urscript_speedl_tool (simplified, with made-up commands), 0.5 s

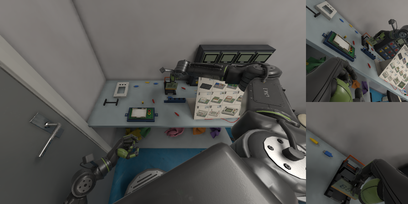R 140 486 598, 0 100 5, 3 -5 100, 0, tips 15 40 124, 23 54 125, 7 55 125, -10 40 59, -21 40 53. L -60 480 155, 97 19 15, 20 -25 -95, 10, tips 17 -29 106, 18 -65 108, 6 -43 74, -10 -40 66, -21 -39 60. Base. Head -25 49. Camera 596, 0 76 65, 100 0 0

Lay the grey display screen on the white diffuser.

right: speedl(in_tool([0.000, 0.005, -0.080, 0.00, 0.00, 0.00]), a=5)
right: rq_move(255)
right: set_thumb([0.000, -0.002, 0.001])
right: set_index([0.000, 0.000, 0.000])
right: set_middle([-0.001, -0.002, -0.002])
right: set_ring([-0.002, 0.001, -0.001])
right: set_little([0.000, 0.000, 0.000])
left: speedl(in_tool([0.000, 0.000, 0.000, 0.00, 0.00, 0.00]), a=5)
left: rq_move(228)
left: set_thumb([0.000, 0.000, 0.000])
left: set_index([0.000, 0.000, 0.000])
left: set_middle([0.000, 0.000, 0.000])
left: set_ring([0.000, 0.000, 0.000])
left: set_little([0.000, 0.000, 0.000])
set_base([0.000, 0.000, 0.000])
set_head([0.00, 0.00])
